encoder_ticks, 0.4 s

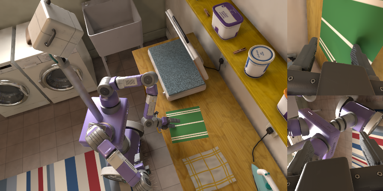R joints 9 20 -33 80 19 107 -65, 345 -349 312, -21 65 -73, 37 -64 -68, 94. L joints 1 70 27 119 -143 89 52, 514 27 47, 86 22 -47, -45 -12 -88, 69. Torso joints 203. Camera 555 -666 1529, -17 52 -84, 98 12 -13
2150,2275,1674,2958,2261,3260,1307,94,2056,2844,2357,3403,426,3059,2639,69,203

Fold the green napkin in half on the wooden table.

2151,2276,1673,2957,2261,3261,1306,94,2035,2864,2367,3401,457,3097,2656,70,203
